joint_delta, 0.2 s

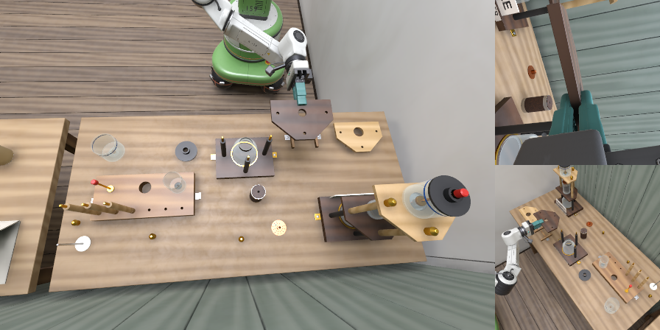R joints 42 56 -124 100 -46 -69 21, 883 169 946, 99 15 -8, 8 1 100, 10. Torso joints 474. Base. Camera 1303 -12 1541, -31 4 -95, -7 100 7

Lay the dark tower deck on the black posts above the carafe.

R556536491493477555546490 B500500500
